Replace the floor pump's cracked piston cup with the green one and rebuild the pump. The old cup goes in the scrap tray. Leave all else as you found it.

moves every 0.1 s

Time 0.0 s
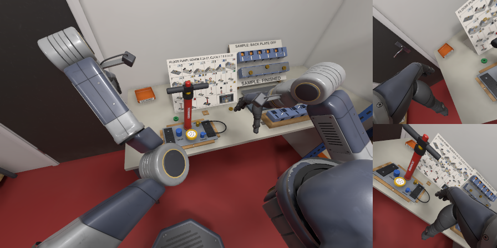C548 R550592340500600500468500595096t515488623i521606624m504606625r487607622l472604602e608589279 L433579350500600500532500405096t515512623i521394624m504394625r487393622l472396602e482578287

R499499499 L499499499
R499497499 L499498499
R500493499e500494500 L499493498e500494500
R500486498e500487499 L499486498e500487500
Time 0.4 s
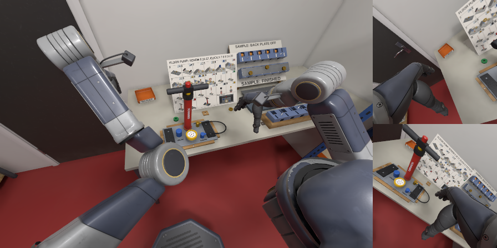C548 R550592340500600500469500595096t515488623i521606624m504606625r487607622l472604602e608590279 L433579350500600500532500405096t515512623i521394624m504394625r487393622l472396602e482578287

R499480498e500482500 L500480498e500481500
R499476498e500478502 L500476499e499478501
R499474499e500476503 L499475499e499476501
R499476499e500477502 L499476499e499477501
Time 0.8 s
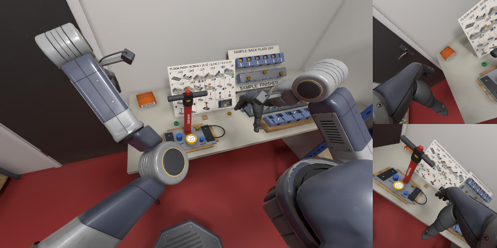C548 R550591340500600500469500595096t515488623i521606624m504606625r487607622l472604602e608588280 L433578350500600500532500405096t515512623i521394624m504394625r487393622l472396602e481577287

R499478499e500479500 L499478499e500479500
R500477499e500479500 L499478498e500479500
R500478498e500479500 L499478498e500479500
R499479498e500480501 L500479498e500480500
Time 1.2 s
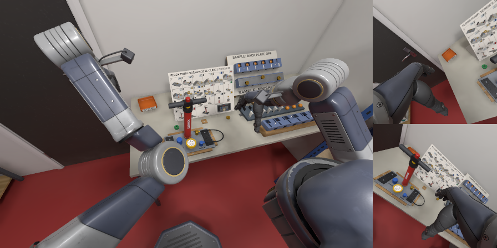C548 R550591340500600500468500595096t515488623i521606624m504606625r487607622l472604602e608589280 L433577350500600500532500405096t515512623i521394624m504394625r487393622l472396602e481577287

R499481499e500481500 L500481499e500481500
R499481499e499482500 L500481499e500481500
R499480499e499481500 L499481499e500481500
R499478498e500479500 L499479498e500480500
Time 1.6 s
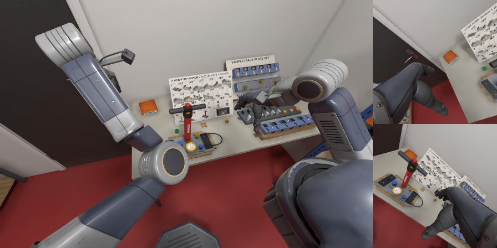C548 R550591340500600500469500595096t515488623i521606624m504606625r487607622l472604602e608589280 L433578350500600500531500405096t515512623i521394624m504394625r487393622l472396602e481578287

R499478498e500479500 L499478498e500479500
R500479498e500480500 L499479498e500480500
R500484499e499484499 L499484498e500483499
R499490499e499490498 L499490499e501489499
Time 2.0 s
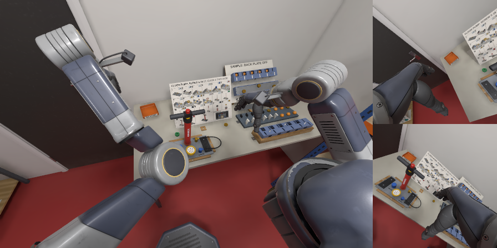C548 R550592340500600500469500595096t515488623i521606624m504606625r487607622l472604602e608589280 L433579350500600500531500405096t515512623i521394624m504394625r487393622l472396602e481578287

hold
hold
hold
hold
hold
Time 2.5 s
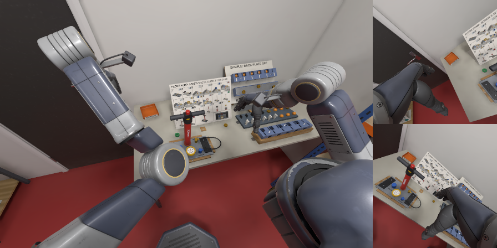C548 R550592340500600500468500595096t515488623i521606624m504606625r487607622l472604602e608589279 L433579350500600500531500405096t515512623i521394624m504394625r487393622l472396602e482577287

hold
L498498498501500500500
L494495499502500501500
L488490500503499502500e489502506
L483486500505499502500e484505508
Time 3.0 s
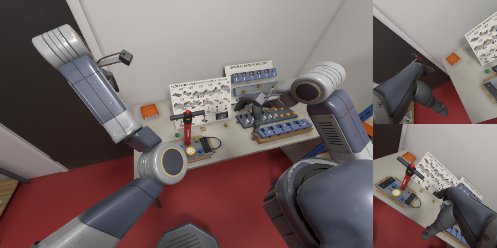C548 R550592340500600500469500595096t515488623i521606624m504606625r487607622l472604602e607589279 L430577351498600502532503405096t515512623i521394624m504394625r487393622l472396602e479578288

L479483500507499503500e482505509
L476479500508500504500e476506511
L473476499508500506500e471506512
L471474497508500508500e468507511
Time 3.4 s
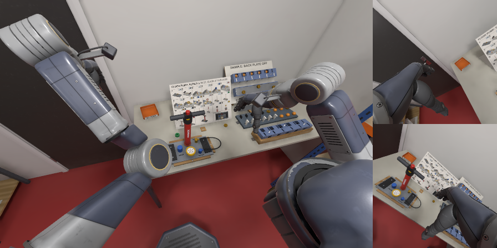C548 R550592340500600500468500595096t515488623i521606624m504606625r487607622l472604602e608589279 L420569352491599513532515406096t515512623i521394624m504394625r487393622l472396602e469581292

L470473495509501509500e465509510
L470472493508502511500e459509509
L471473492507502513500e455509507
L472475490506503514500e452509504
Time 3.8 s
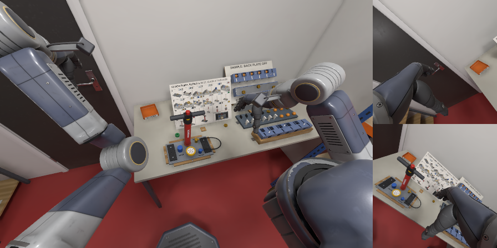C548 R550593340500600500469500595096t515488623i521606624m504606625r487607622l472604602e608589279 L407556350475594525526531409096t515512623i521394624m504394625r487393622l472396602e452584296

L475479489504505515500e449510500
L478483488502506516500e447509496
L482487489500506517500e446510491
L487491493500507515500e446508487
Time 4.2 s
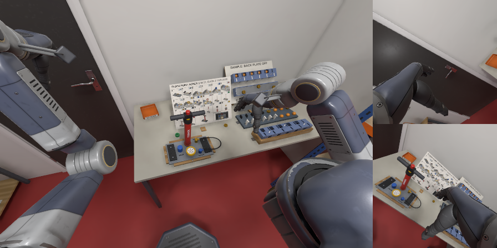C548 R550592340500600500468500595096t515488623i521606624m504606625r487607622l472604602e608589279 L397549346458585531512539408096t515512623i521394624m504394625r487393622l472396602e429588295

L493493497501508512500e447505483
L498496501502509508500e447501479
L503502504501509504500e448499475
L506512503499510500500e450497471
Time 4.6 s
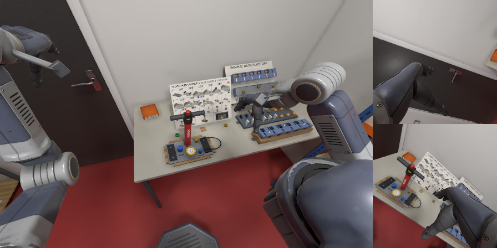C548 R550592340500600500469500595096t515488623i521606624m504606625r487607622l472604602e608589279 L395547347448577537492539408096t515512623i521394624m504394625r487393622l472396602e406589286

L506522501496510497500e454497467
L505531499493508493500e458496465
L505538496491506488500e463496464
L505543494491504483500e468497463
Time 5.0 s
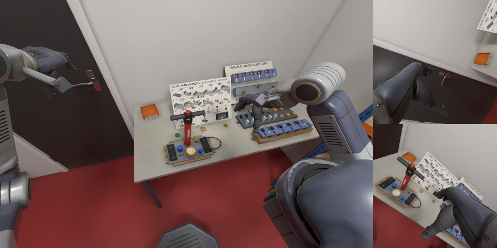C548 R550592340500600500468500595096t515488623i521606624m504606625r487607622l472604602e608589279 L399561347459584535484531406096t515512623i521394624m504394625r487393622l472396602e387588270

L506543493491501479500e473497464
L506541492491498476500e478497466
L505537490491495475500e482497468
L504534488492494475500e486497471
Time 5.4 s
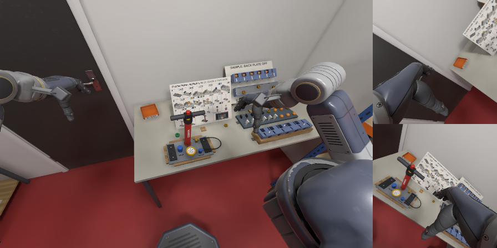C548 R550592340500600500468500595096t515488623i521606624m504606625r487607622l472604602e608589279 L402578344485596523493522403096t515512623i521394624m504394625r487393622l472396602e377586255

L503530487492493476500e488498472
L502525487492492478500e491498476
L501520488493492481500e493497480
L501517489494493484500e495498484
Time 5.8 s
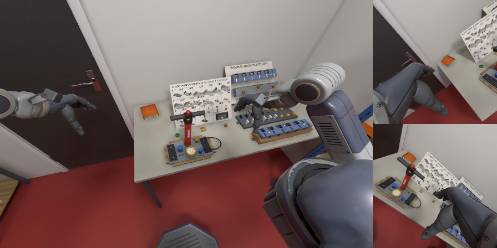C548 R550593340500600500468500595096t515488623i521606624m504606625r487607622l472604602e608589279 L405592338520597510511508401096t515512623i521394624m504394625r487393622l472396602e373585244

L501512491495495488500e496498487
L501508493496496492500e497498491
L500504496498497495500e499499496
Le500501499
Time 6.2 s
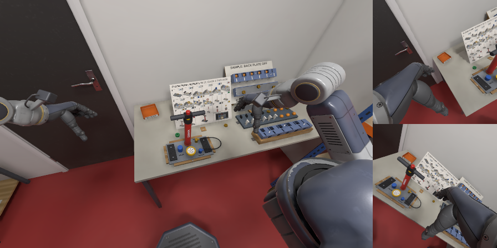C548 R550592340500600500468500595096t515488623i521606624m504606625r487607622l472604602e608589279 L405596335533594506518500402096t515512623i521394624m504394625r487393622l472396602e371585240

L500500498
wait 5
L500499498
hold
hold
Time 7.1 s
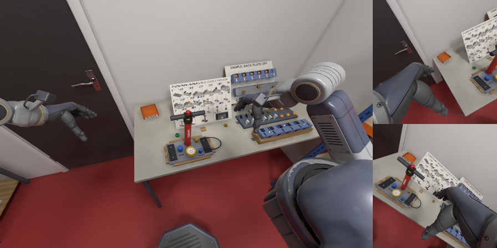C548 R550592340500600500468500595096t515488623i521606624m504606625r487607622l472604602e608589279 L405596335533594506519500402096t515512623i521394624m504394625r487393622l472396602e371585239

hold
B500500494
B501500482
L501499499 B502500467
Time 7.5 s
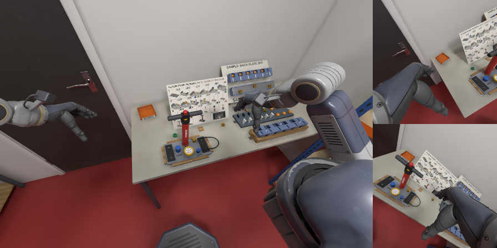C548 R550592340500600500468500595096t515488623i521606624m504606625r487607622l472604602e608589280 L405596335533594506519500402096t515512623i521394624m504394625r487393622l472396602e372585239

B502500453
B502500442
B502500435
B503501431
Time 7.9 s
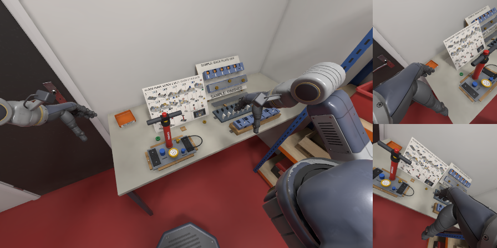C548 R550592340500600500469500595096t515488623i521606624m504606625r487607622l472604602e607589282 L405596335533594506519500402096t515512623i521394624m504394625r487393622l472396602e371585236

B503501430
B503500433
B502500439
B502500448
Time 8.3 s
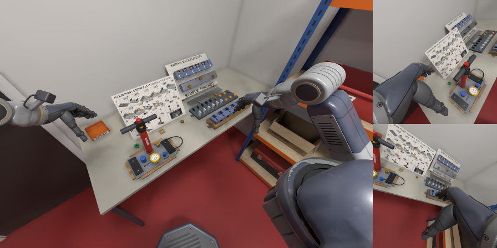C548 R550592340500600500469500595096t515488623i521606624m504606625r487607622l472604602e607589281 L405596335533594506518500402096t515512623i521394624m504394625r487393622l472396602e371585236

B502500461
B501500475
hold
hold
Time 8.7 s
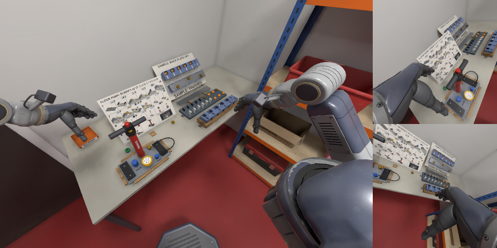C548 R550592340500600500468500595096t515488623i521606624m504606625r487607622l472604602e608589279 L405596335533594506519500402096t515512623i521394624m504394625r487393622l472396602e371585239

hold
hold
hold
hold
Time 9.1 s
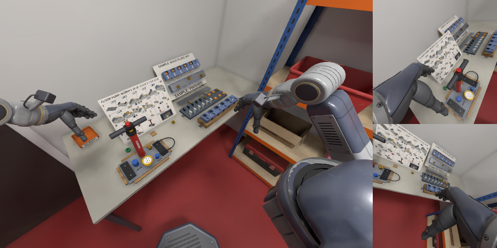C548 R550592340500600500468500595096t515488623i521606624m504606625r487607622l472604602e608589279 L405596335533594506519500402096t515512623i521394624m504394625r487393622l472396602e371585239

Lm500501500
Li498500500m500515500r500508501l500501501
Li496500500m500547485r500538496l502520507
Li495500500m501555465r502563471l505552499
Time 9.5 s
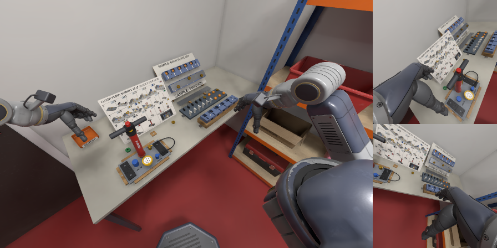C548 R550592340500600500469500595096t515488623i521606624m504606625r487607622l472604602e608589279 L405596335533594506519500402087t515512623i518395624m504426619r487418621l473407607e371585239

Lm502543453r502555450l507563471
Li498500500m502519463r502528451l505543452
Lr501505472l502514460
Ll500500484
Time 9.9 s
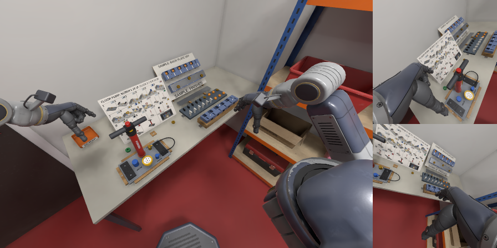C548 R550592340500600500468500595096t515488623i521606624m504606625r487607622l472604602e608589279 L405596335533594506519500402072t515512623i516395624m506457575r490460568l478461563e371585239

Lr500499497l501500498
R494500500501499501500t500508501i500492501m500492500r500492500l500494503 L501502504t500492501i500508501r500500498l501500497
R483501502502498502500t500512501i500488501m500488500r500488500l500491505 L504506514t500488501i500511501
R470503506503497504500t500511501i500487501m500488500r500488500 L509511525t500487501i500512501
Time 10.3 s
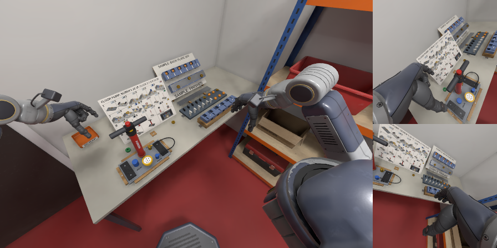C548 R545593342498600502467498594084t515497624i521596626m504597625r488597622l472598606e607590282 L406598339533594506519500402058t515503624i516404625m506457574r490460566l479461560e372585242

R458504509504496506500t500505500i500496500m500495500r500495500l501494503 L514516533t500489498i499513492
R453505510504495506500t500504500i500497500m500495500r500496500l501498501e486505527 L520519532t500489491i500514486
R452505509505494506500t500509501i500497500m500498500r500497500l500497501e483504527 L526518524t501486483i501513483
R451504508505495507500t500503500i500498500m500497500e482507526 L525514513i501510489
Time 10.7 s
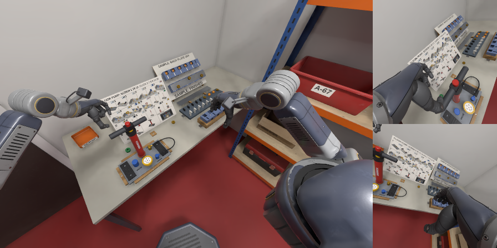C548 R524595346488599507460489591072t515505625i521591626m504592625r488592622l472593608e601592292 L416606351534594506518499402033t517487613i516422610m506457574r490460566l479461560e376586253

R451504507505495507500t500509500i500496500m500498500e479508526 L521509505t500489490i500503496
R452504508506495506500t500497500i500501500m500499500e477508525 L513505501t499497496i500503499
R451504509506495507500t500497500i500501500l501500500e476509523 L505502500t500497499i500503500
R451505510505495507500e475509521 Lt500499499i500502499
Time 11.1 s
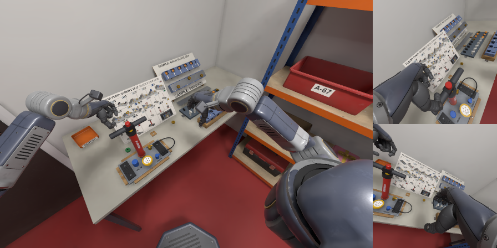C548 R502597351478597513455478586072t515504625i521591626m504591625r488591622l472592608e591595304 L420608353533594506519500402024t516481607i516426608m506457574r490460566l479461560e378588256

R452505510505494507500e472509519 L500499499t501492498i501507497m500500498r500500498l500499498
R452505510505494507500e472509518 Lt500499500i500502500m500499500r501500500l500499500
R452505509505495507500e472508517 Lt501494499i501507498m500500498r500500499l500500499
R452505510506495507500l499500500e471508514 Lt500502501i499498502m500500501r500500501l500500501
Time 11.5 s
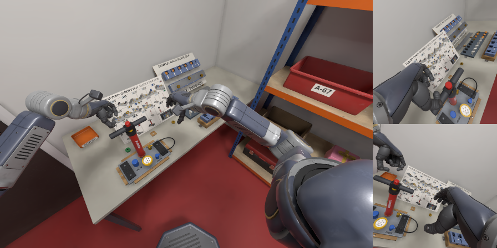C548 R480599355467593518450467580073t515503625i521591626m504591625r488591622l473592608e579598312 L421608353533594506519500402017t517476606i517432606m506456573r490460565l479461559e378588256

R452505510506495507500e470508512
R454506510506495507500e471508510 Lr500500501
R456508510506494507500 Li500498500
R461512510505496506500l501500500
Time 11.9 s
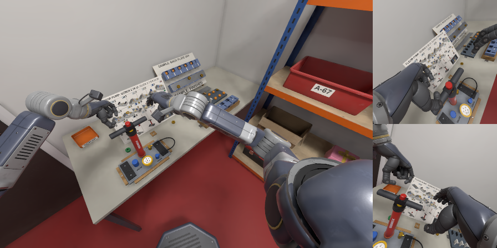C548 R459602360457588521447456573073t515503625i521591626m504591625r488591622l472592608e567602317 L421608353533594506519500402021t516478606i517428608m506457574r490460566l478461559e378588256

R467519510502498504500
R475521508
R485519506
R494513504
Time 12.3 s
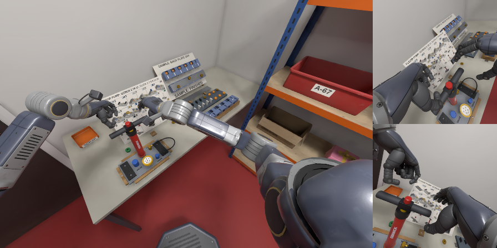C548 R449611363455587521447455572073t515503625i521591626m504591625r488591622l473592608e559606317 L421608353533594506519500402021t516478606i517428607m506457574r490460566l478461559e378588255

hold
R501500500
hold
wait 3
R502498499
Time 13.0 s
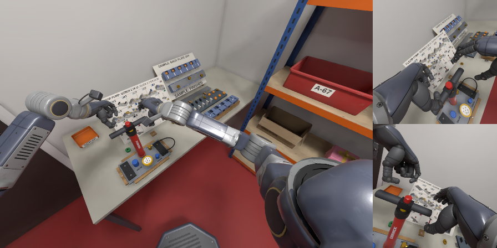C548 R449612364455586522448454572073t515503625i521591626m504591625r488591622l473592608e558607316 L421608353533594506519500402021t516478606i517428607m506457574r490460566l478461559e378588255

hold
hold
hold
R496508501e497500500 L507504500
R491518504e493504499 L513510501
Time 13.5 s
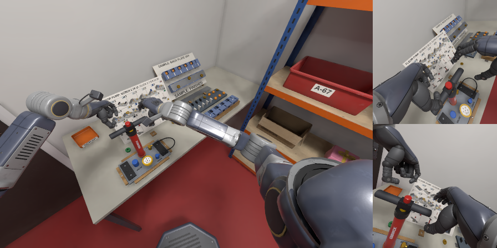C548 R448613364455586522448454572073t515503625i521591626m504591625r488591622l473592608e558607316 L422609353533594506519500402021t516478606i517428607m506457574r490460566l478461559e379588256

R486529507e488508497 L517513502
R483535508e484510496 L517514502
R483533508501501500500e484509496 L513511501
R485529507 L510509500
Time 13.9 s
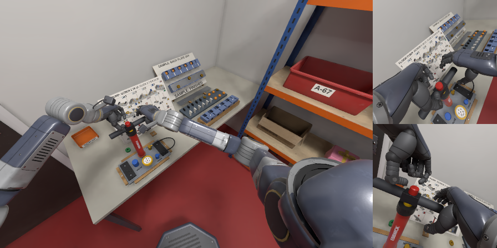C548 R441627368455586522448454572073t515503625i521591626m504591625r488591622l473592608e552610314 L428614354533594506519500402021t516478606i517428607m506457574r490460566l478461559e381591258

R489522505 L508508500
R493516503500500500500 L506507499
R495511502 L503504499
R496508501
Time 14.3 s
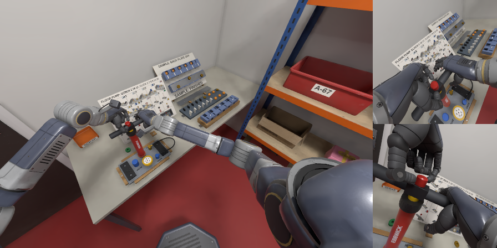C548 R437635370455587522448454572073t515503625i521591626m504591625r488591622l473592608e548612314 L430618354533594506519500402021t516478606i517428607m506457574r490460566l478461559e382593258

R498505500
hold
hold
R500504499 L500499500t501496500i500504500
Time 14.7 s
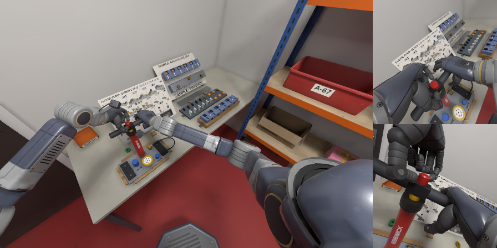C548 R436636370455586522448454572073t515503625i521591626m504591625r488591622l473592608e547612314 L430618354533594506519500402021t516478606i517428607m506457574r490460566l478461559e382593258

R500507499 Lt501495500i501505500
R501509499 L500499500
R501510498 L500500500i500505500
R500511499 Li500505500
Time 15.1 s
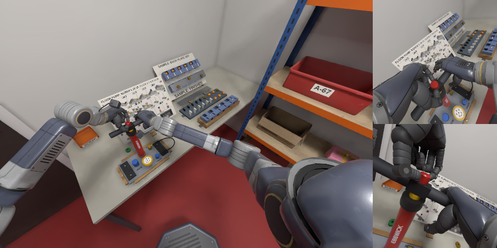C548 R436636371455586523448454572073t515503625i521591626m504591625r488591622l473592608e547613314 L430618355533594506519500402013t517473606i517434608m506457574r490460566l478461559e382593259

R500510499 Lt500499500i500505500
Lt500497500i501505500
Lt500496500i500499500
Lt500496500i500499500
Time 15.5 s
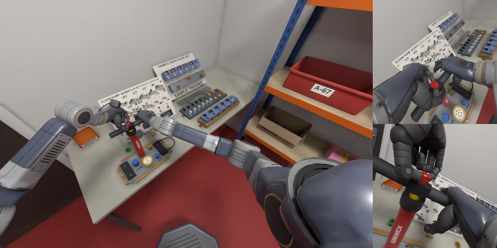C548 R436636371455587523447454572073t515503625i521591626m504591625r488591622l473592608e547612314 L430618355533594506519500402009t517471607i518436608m506457574r490460566l478461559e382593259

R500510498 Lt500498498i500504498
Lt501489495i502514494m500500497r500500498l501500498
Lt502481490i504521488r500500497
Lt503478489i505521487m500500497l501500497
Lt503477488i505522486m500500497r500500497
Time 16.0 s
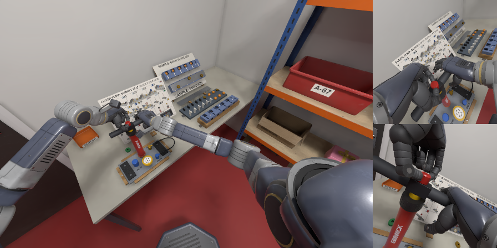C548 R436636371455587523447454572073t515503625i521591626m504591625r488591622l473592608e546612314 L430618355533594506519500402007t517469606i518438608m506457571r490460563l479460557e382593259

Lt503477487m500500497r500500497l500500498
Li505523485m500500497l500500498
Lm500500497r500500497l500500498
hold
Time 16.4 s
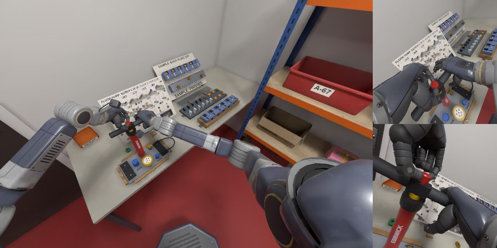C548 R436636371455587523447454572073t515503625i521591626m504591625r488591622l473592608e546612314 L430617355533594506519500402007t517469607i518438608m506457568r490460560l479460555e382593259

L500498500m500500497r500499497l500499498
L501488500e497491503
L501478500e496486505
L500481499m500499498r500499498l500499498e498489504
